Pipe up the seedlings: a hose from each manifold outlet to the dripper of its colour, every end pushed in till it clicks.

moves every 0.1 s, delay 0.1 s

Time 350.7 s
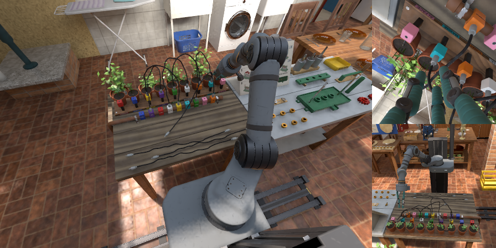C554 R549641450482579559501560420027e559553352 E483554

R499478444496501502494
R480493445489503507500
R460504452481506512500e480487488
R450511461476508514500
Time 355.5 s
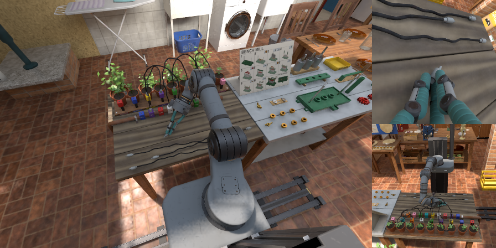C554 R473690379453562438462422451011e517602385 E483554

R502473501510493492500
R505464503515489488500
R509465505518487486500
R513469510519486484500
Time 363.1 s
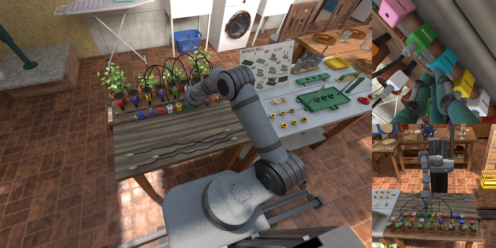C554 R503675429481579559527562426013e537575349 E483554

R500498500
R500496498
R502489492
R504480485
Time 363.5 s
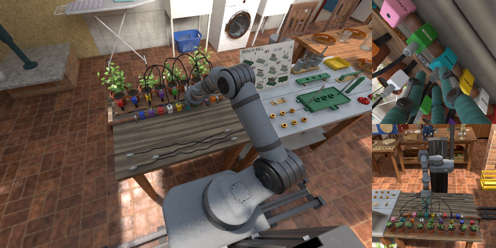C554 R503673428481579559527561426027e537574348 E483554

R506470476500502500500
R505463469499505501500
R499460463496513504500
R492462458494521506500
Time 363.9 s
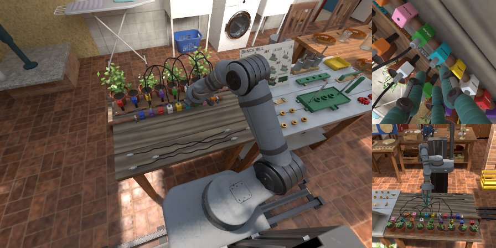C554 R505657415484579559517561423027e539557337 E483554

R483470457492525507500
R477479457491526507494e476471485
R471487459491526507500
R468493462490525508500
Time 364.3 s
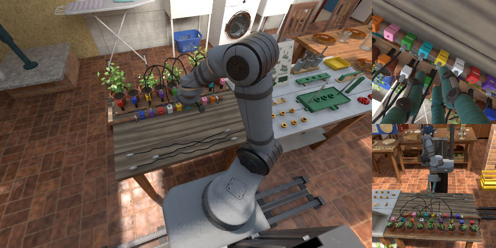C554 R496647397495584554480552417023e531544328 E483554

R468496464485520510500
R467498466480515513500
R466500468479512516500
R464501470479511517500
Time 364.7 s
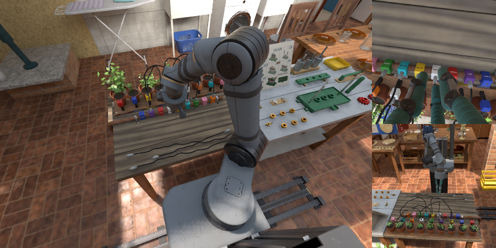C554 R482646382490594532452524416021e527542328 E483554

R465503471479511517500
R465506472479511517500
R465508473479511517500
R465510473479511517500
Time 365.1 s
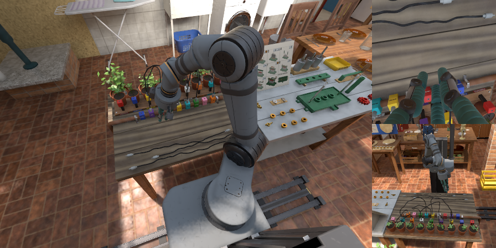C554 R468648369471595507437486423021e525544332 E483554

R465513474479512517500
R466517475479512517500
R466521476479511518500
R466526477479511518500
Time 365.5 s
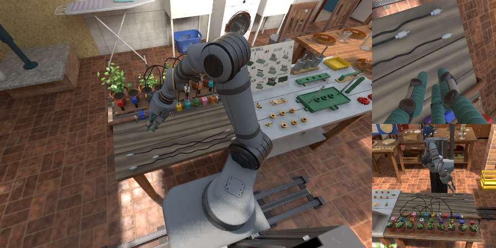C554 R453655358448584485434450445021e521551339 E483554

R468533479479512518500
R471539481480512517500
R477542487483510515500
R482542491487508512500
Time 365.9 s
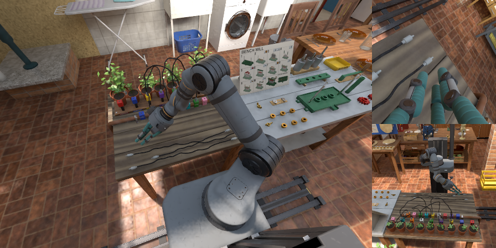C554 R440671350428564474442423473021e515573348 E483554

R488538495493505507500
R493530497
R497517499500501501500e498518498
hold
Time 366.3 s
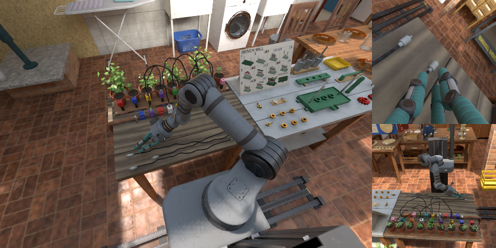C554 R437683348423557473446418481021e512587351 E483554

R501500500
hold
hold
hold
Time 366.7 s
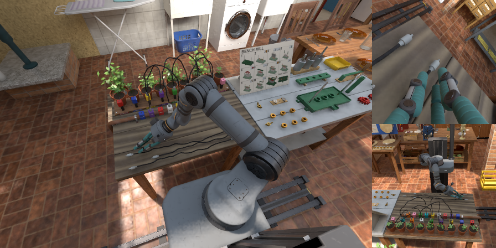C554 R437683348422557473446418481021e512587351 E483554

hold
R501500499
hold
R500499500
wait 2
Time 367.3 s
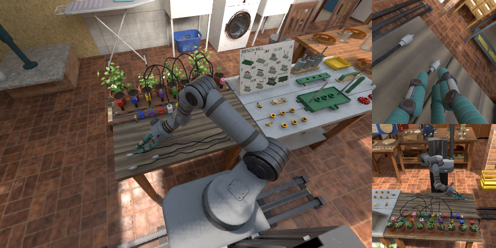C554 R437682348423557473446418481021e512587351 E483554

R492501496500498500500
R483502493500497500500
R480507492499497499500
R483511494499498499500
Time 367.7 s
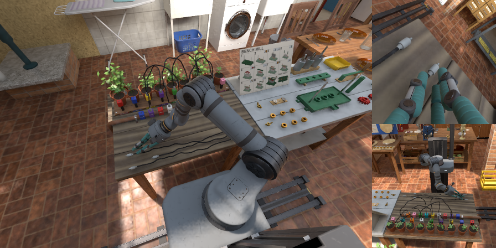C554 R433683347423557471447418479021e509588350 E483554

R490512497500499500500
R496512498
R497508499
R496505499500500500492
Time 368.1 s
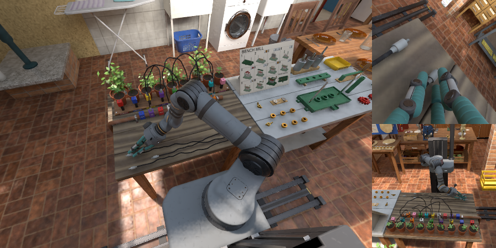C554 R428688345424558469446418479021e504593351 E483554

R496504500
R497504500501500500479
R498503498
R498503498
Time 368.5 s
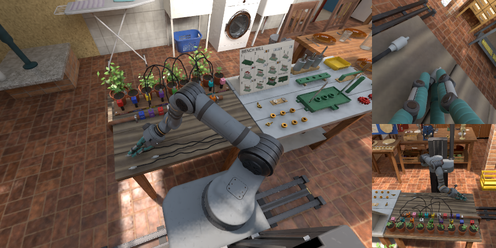C554 R427690345424557470447418479012e503594351 E483554

hold
hold
hold
hold
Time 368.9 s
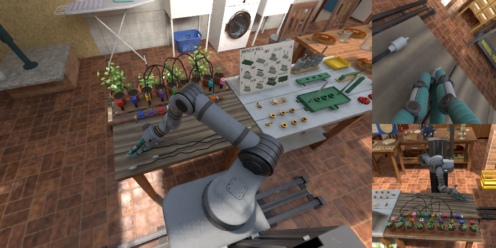C554 R427690345424557470447418479011e503594351 E483554

hold
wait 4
R498488501504497498500
R497474503508493495500
R495464506514488493500
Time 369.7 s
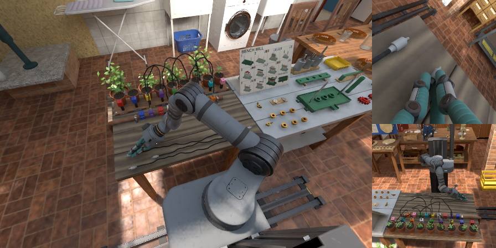C554 R426686345426560470446420474011e503588349 E483554

R494465511519484491500
R492468516521483490500
R490472519522483489500
R489476520522483490500
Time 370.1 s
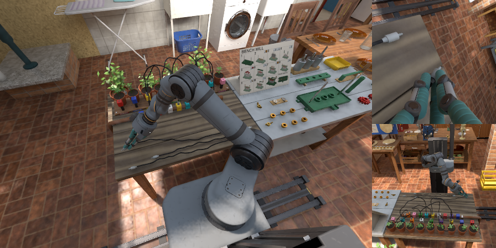C554 R424673349439574472446436446011e499573348 E483554

R488479522522483490500
R488482523522483490500
R488485523523483490500
R489487524523483490500
